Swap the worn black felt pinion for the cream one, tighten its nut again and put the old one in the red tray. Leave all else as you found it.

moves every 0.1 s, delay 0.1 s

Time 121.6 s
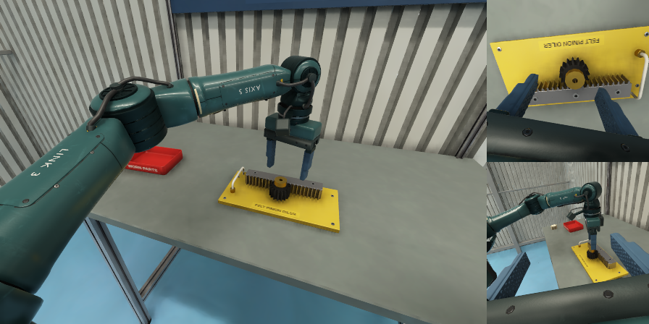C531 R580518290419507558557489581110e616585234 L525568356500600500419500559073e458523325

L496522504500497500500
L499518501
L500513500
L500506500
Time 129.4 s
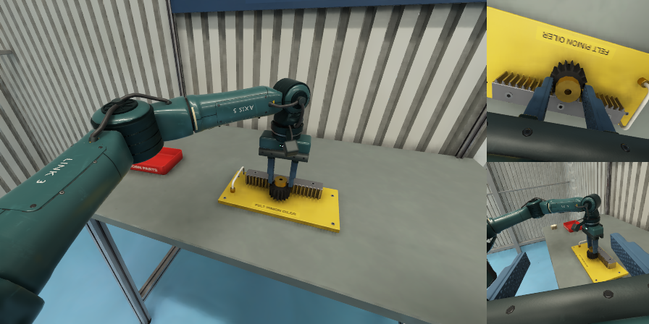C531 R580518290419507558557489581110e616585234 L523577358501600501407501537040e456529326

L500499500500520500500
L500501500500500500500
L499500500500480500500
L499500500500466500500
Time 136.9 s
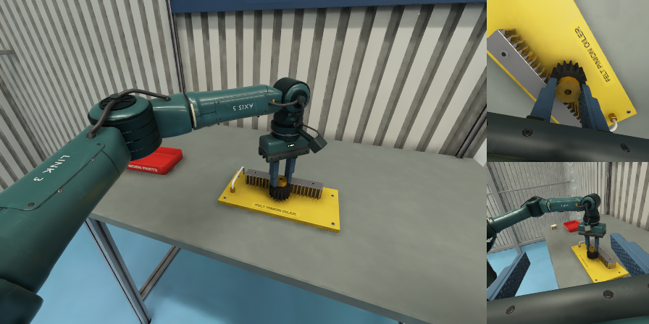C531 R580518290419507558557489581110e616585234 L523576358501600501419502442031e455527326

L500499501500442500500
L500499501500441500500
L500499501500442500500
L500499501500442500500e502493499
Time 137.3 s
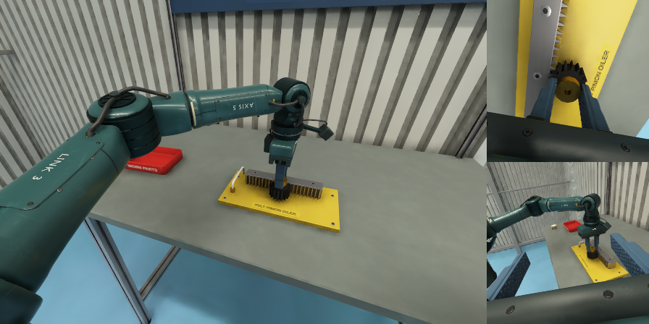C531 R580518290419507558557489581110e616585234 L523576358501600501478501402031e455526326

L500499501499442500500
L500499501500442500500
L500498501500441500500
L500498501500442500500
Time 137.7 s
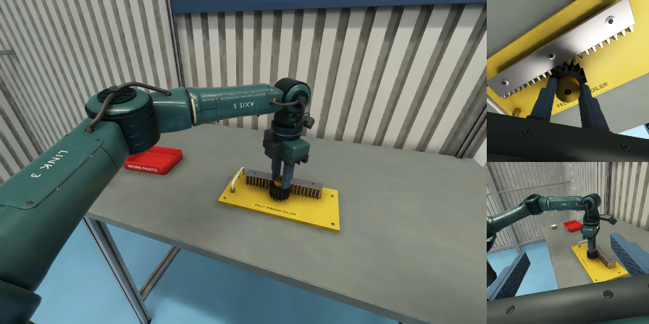C531 R580518290419507558557489581110e616585234 L523577358501600501558500418031e456524325

L500498501500442500500
L500498501501441500500
L500498501501442500500
L500498501500442500500e502492498
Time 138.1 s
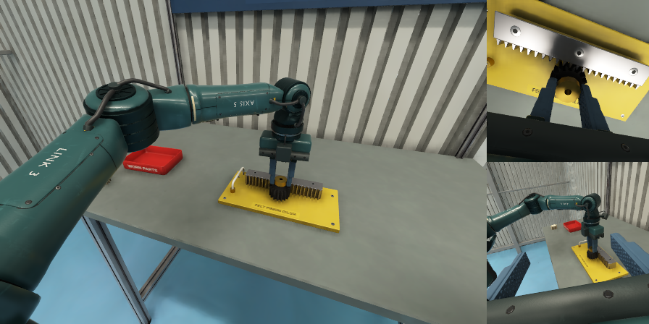C531 R580518290419507558557489581110e616585234 L523576358501600500599499488031e456523325

L500498501500442500500
L500498501500441500500
L499498501500442500500
L499498501500444500500
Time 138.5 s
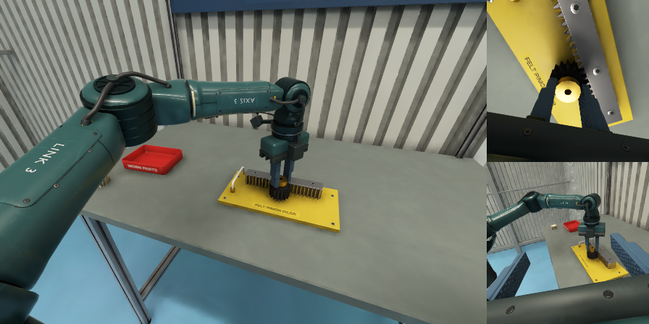C531 R580518290419507558557489581110e616585234 L524576358501600500575499566031e456520324

L499498501500450501500
L499498501500458501500
L499498501500474500500
hold
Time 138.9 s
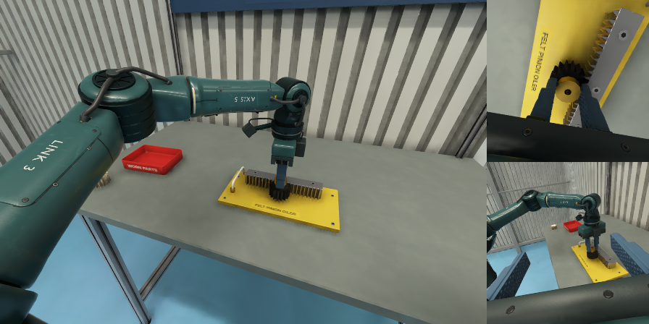C531 R580518290419507558557489581110e616585234 L523576358501600500519499598031e457518324

hold
hold
L499498501500504500510
L499498501500510500500
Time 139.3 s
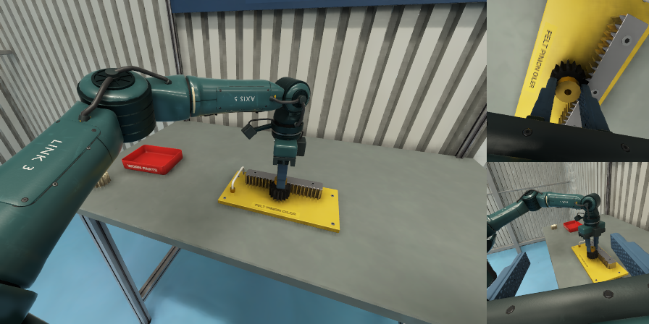C531 R580518290419507558557489581110e616585234 L523576358502600500515499599031e456518324

L500499500500522500500
L500501500500534500500
L500500500500546500500
L500500500500554500500
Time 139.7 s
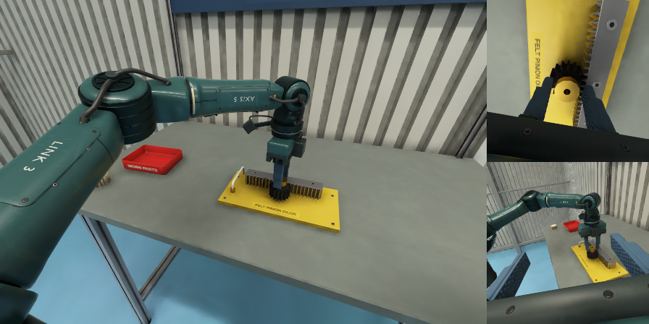C531 R580518290419507558557489581110e616585234 L523576358502600500550499587041e456519324

L500500500501558500500e500502501
L500501500500558500500
L500500500500558500500
L500501500500558500500
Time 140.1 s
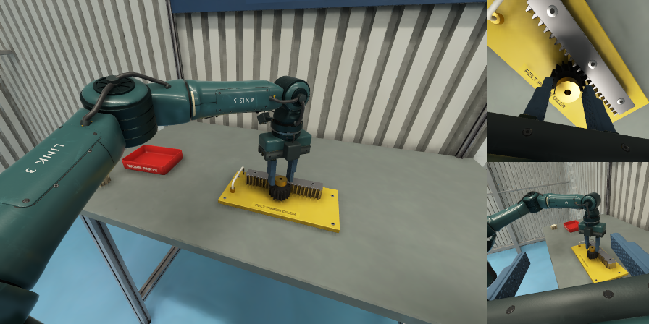C531 R580518290419507558557489581110e616585234 L523576358501600500597499523041e456520325

L500500500501558500500
L500500499500558500500
L500500500500559500500
L500500500500558500500
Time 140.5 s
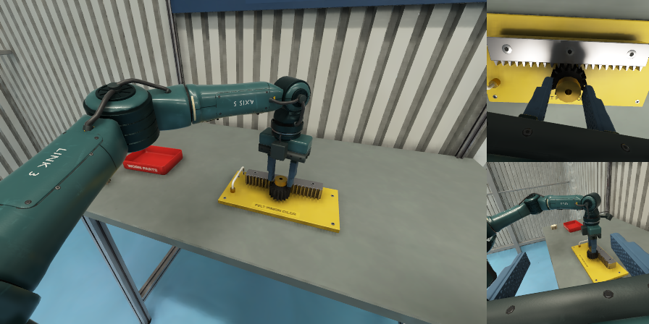C531 R580518290419507558557489581110e616585234 L523576358501600500582499443041e456523325

L500501500500559500500
L500501500500558500500
L500500500500558500500
L500500500500557500500
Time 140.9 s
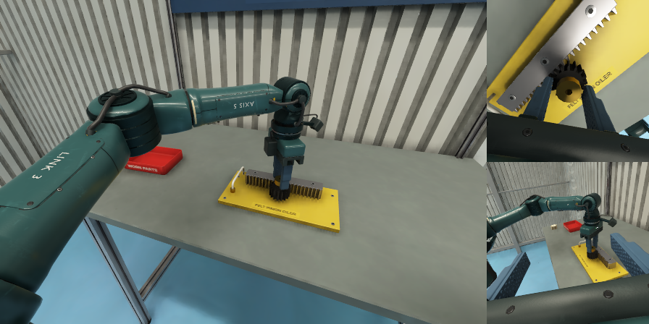C531 R580518290419507558557489581110e616585234 L523576358501600501502501400041e456526326

L500500500500558500500e500500500
L500500500500558499500
L501500500500558499500
L500501500500558500500
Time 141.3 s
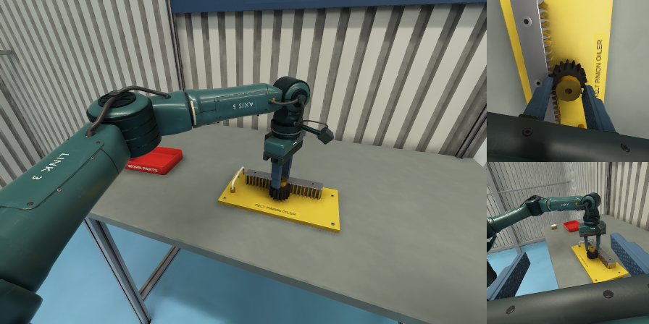C531 R580518290419507558557489581110e616585234 L523576358502600501428501431041e455526326

L500500500500559500500
L500500500500558500500
L500500500500558500500
L500501500501558500500
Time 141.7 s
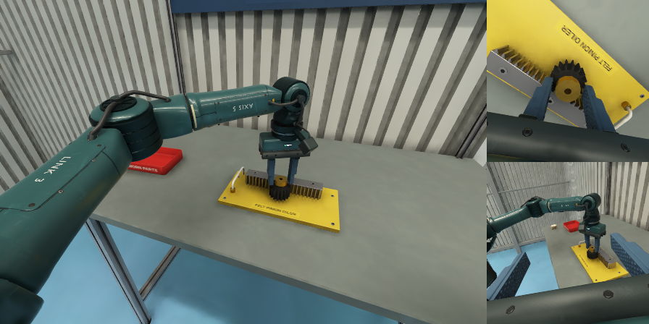C531 R580518290419507558557489581110e616585234 L523576358501600500400501497041e456528326

L500501500501551500500
L500500500500540500481
hold
L500500500500500500500
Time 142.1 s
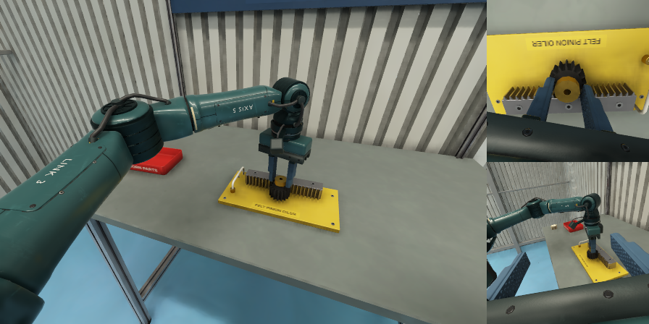C531 R580518290419507558557489581110e616585234 L523576358502600500420501559032e455529326

L499500500500480500500
L500500500500466500500
L500500500500454500500
L500500500500446500500e500494499
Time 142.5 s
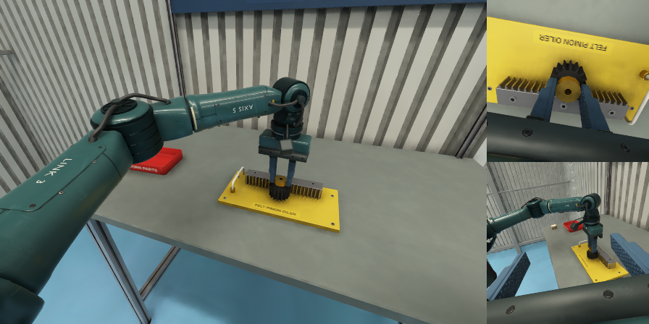C531 R580518290419507558557489581110e616585234 L523576358502600501405501530031e455529326

L500499500500443500500
L500499500500442500500
L500499500499442500500
L500499500499442500500
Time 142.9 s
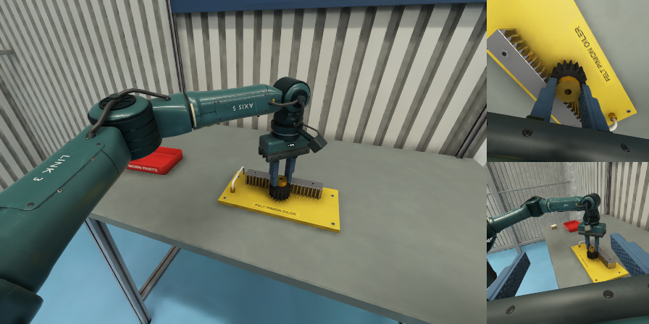C531 R580518290419507558557489581110e616585234 L523576358501600501413502451031e455527326

L500499500500442500500
L500499500500442500500
L500499500500442500500
L500499501500441500500
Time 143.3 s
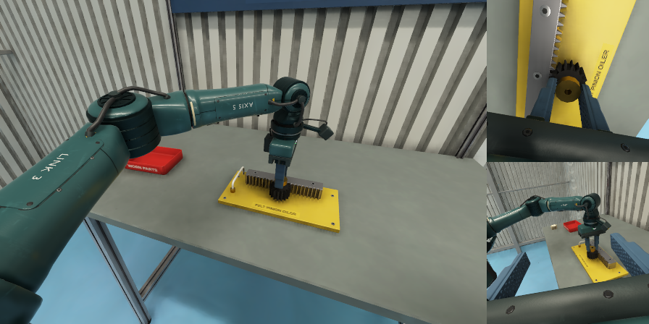C531 R580518290419507558557489581110e616585234 L523576358501600501477501403031e455526326

L501499501499441500500e502493498
L501499501499441500500
L500499501500442500500
L500498501500442500500
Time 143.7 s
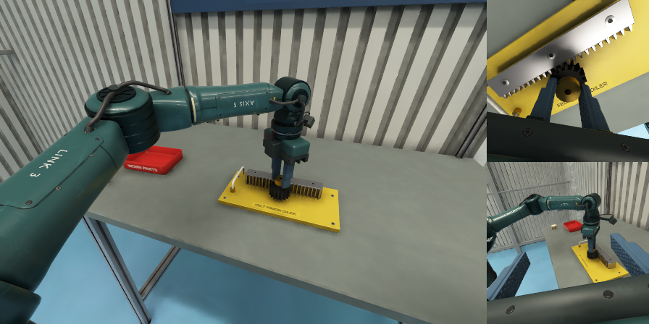C531 R580518290419507558557489581110e616585234 L523576358501600500557500418031e456524325

L500498501500441500500
L500498501501441500500
L500498502501441500500
L500498502500441500500
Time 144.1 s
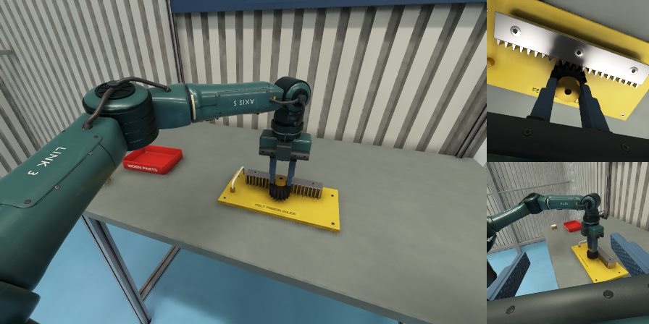C531 R580518290419507558557489581110e616585234 L523576358501600500600499499031e456522325

L500498502500442500500
L500498502500442500500
L499498502501442500500e501490498
L499498502500443501500
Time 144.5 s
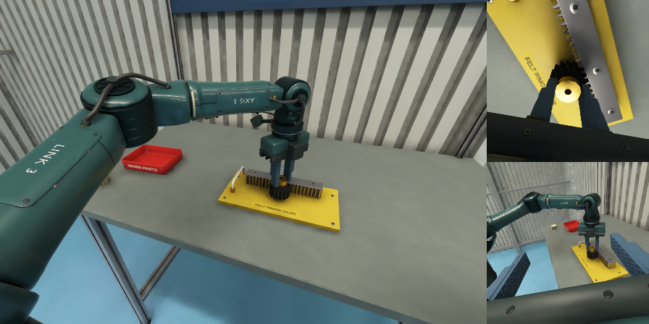C531 R580518290419507558557489581110e616585234 L524576358502600500569499573031e456520324

L499498501500449501500
L499498501500457500500
L499498501500475500500
hold
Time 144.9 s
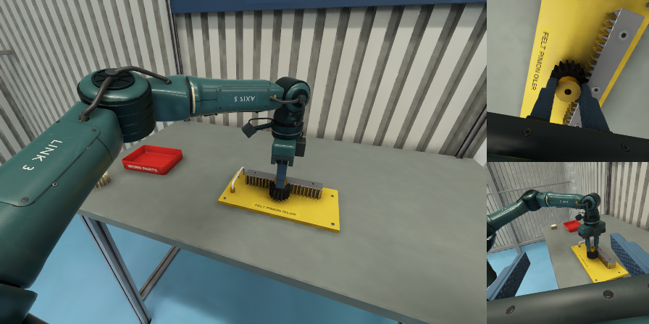C531 R580518290419507558557489581110e616585233 L524576358502600500519499598031e456518324

hold
hold
L499498501500503501510
L499498501500509501500
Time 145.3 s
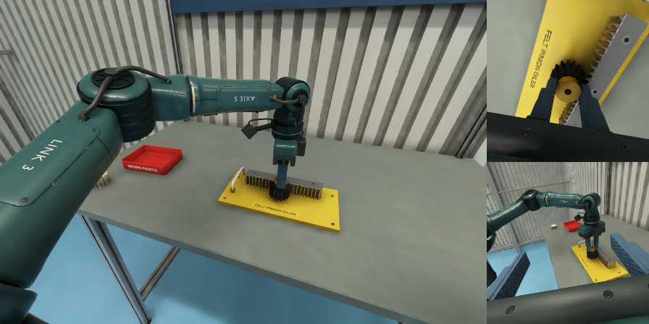C531 R580518290419507558557489581110e616585233 L524576358502600500516499599032e456518324

L500499500500522500500
L500501500500535500500
L499501500500546500500
L500501500500553500500
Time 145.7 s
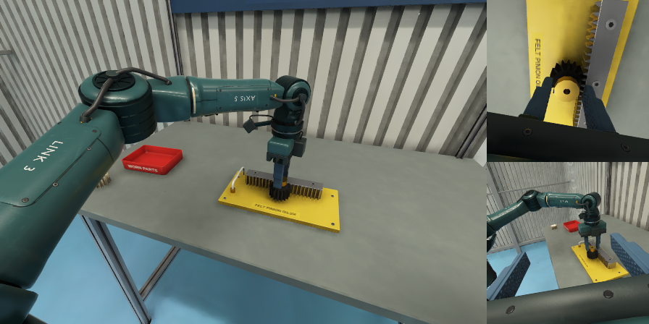C531 R580518290419507558557489581110e616585233 L523576358501600500558499581041e456519324

L500500500500557500500
L500500500500558500500
L500500500500559500500
L500500500500559500500
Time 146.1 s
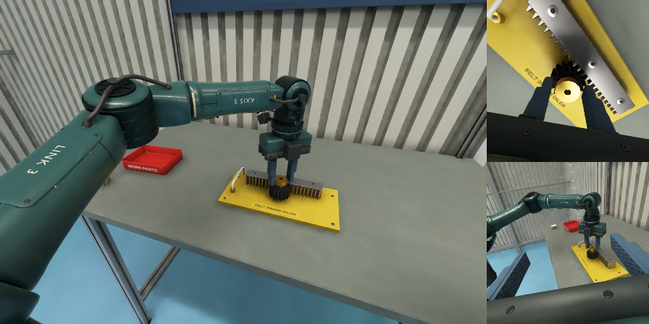C531 R580518290419507558557489581110e616585234 L523576358501600500597499522041e456521325

L500501500500558500500
L500500500500558499500
L500500500500559499500
L500500500501559500500e499501500
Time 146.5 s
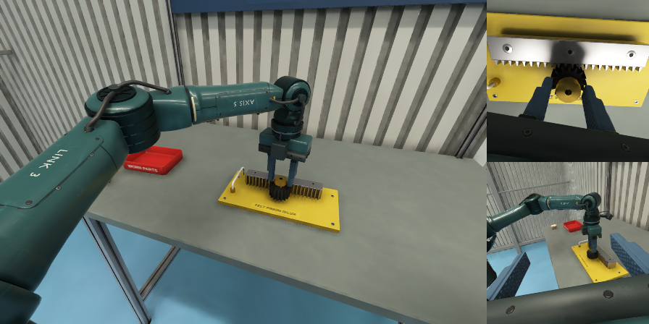C531 R580518290419507558557489581110e616585233 L523576358501600500582499443041e456524325

L500501499501559500500
L501500499500558500500
L500500500500558500500
L500500501500558500500
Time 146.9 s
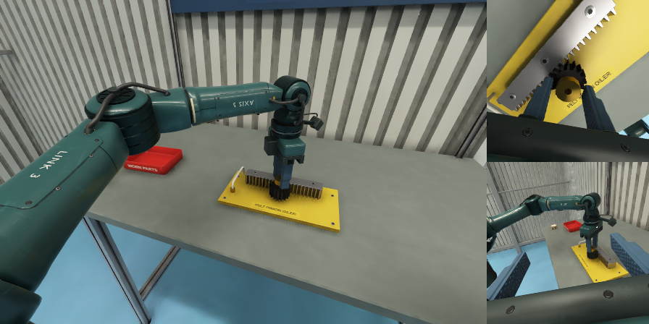C531 R580518290419507558557489581110e616585234 L523576358501600501502501400041e456525326

L500500500500559500500
L500501500500558500500
L500501500500558500500
L500500500500558500500
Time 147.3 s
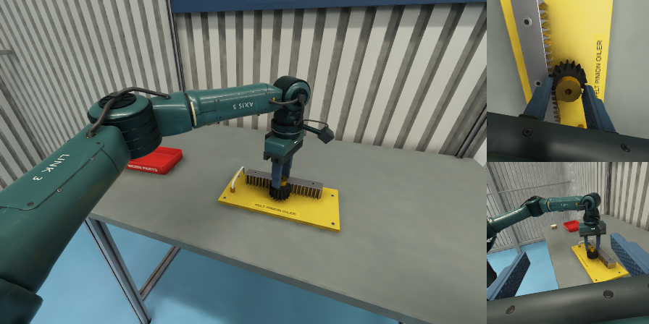C531 R580518290419507558557489581110e616585234 L523576358501600501435501424041e456526326

L500500500500558500500
L500500500500558500500
L500501500500559500500e501499500
L500500500500556500500
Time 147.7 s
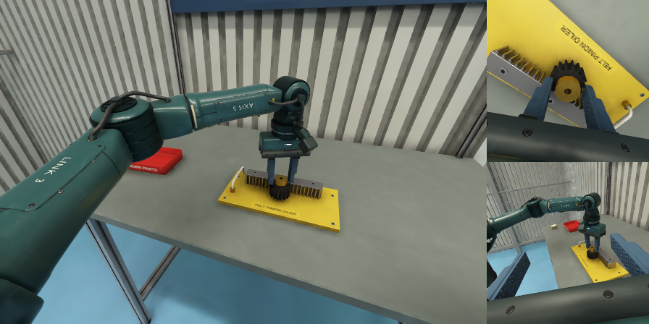C531 R580518290419507558557489581110e616585234 L523576358501600500400501498041e456528326

L500500500501550500500
L500500500501542500481
L500500500500521500500
L500500500500500500500
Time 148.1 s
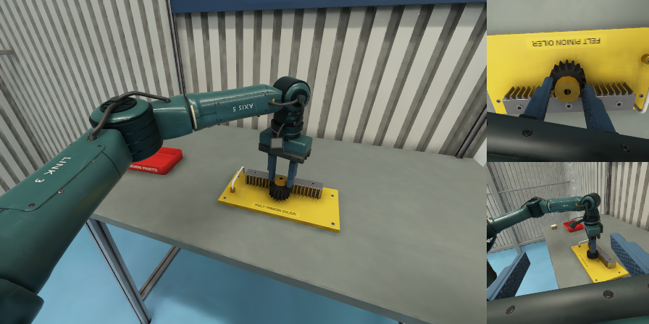C531 R580518290419507558557489581110e616585234 L523576358501600501420500560036e455528326

L500500500500484500500
L500500500500474500500
L500500500500460500500
L500500500500449500500
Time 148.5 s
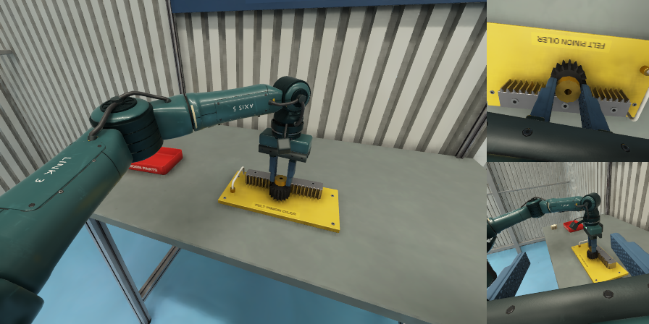C531 R580518290419507558557489581110e616585234 L523576358501600501404501529031e455528326

L500500500499443500500
L500500500499442500500
L500499500500442500500
L500499500500442500500
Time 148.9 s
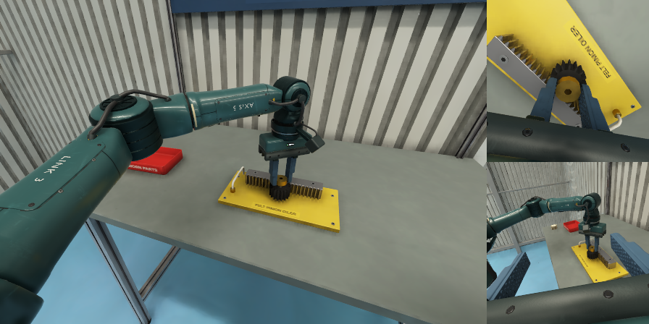C531 R580518290419507558557489581110e616585234 L523576358501600501409501459031e456527326

L500499500500442500500
L500499500500442500500e501493499
L500499501500442500500
L500499501500443500500
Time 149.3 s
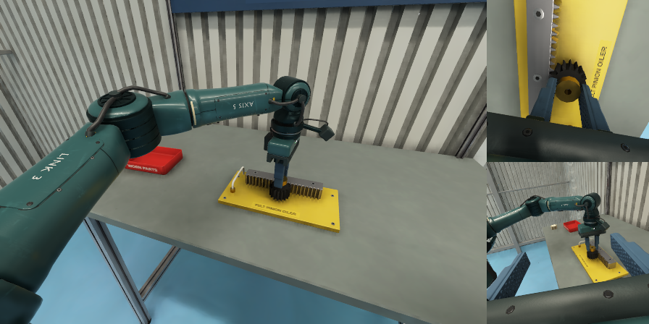C531 R580518290419507558557489581110e616585234 L523576358501600501478501402031e456525326

L500499501500442500500
L500499501500442500500
L500499501500442500500
L500499501500442500500
